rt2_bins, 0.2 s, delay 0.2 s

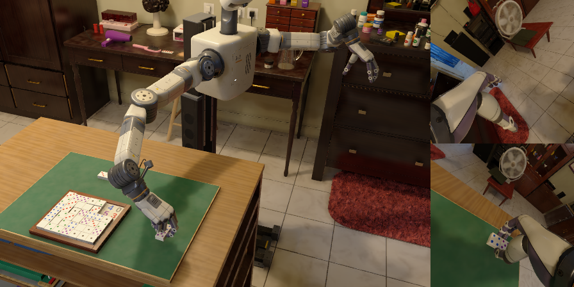R 381 -786 891, 5 1 -100, 97 23 5, 25, tips 15 26 124, 24 65 126, 7 66 125, -10 41 57, -22 40 52. L 569 214 1110, 0 0 -100, -100 0 0, 96, tips 15 12 123, 21 -106 124, 4 -106 125, -13 -107 122, -28 -104 102. Base. Camera 1047 -1433 1814, -50 67 -55, 80 60 2

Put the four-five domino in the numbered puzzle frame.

0 90 126 130 130 123 130 229 128 128 128 128 128 128 128 128 128 128 128 128 128 128 128 128 128 128 128 128 128 0 128 128 128 128 128 128 128 128 128 128 128 128 128 128 128 128 128 128
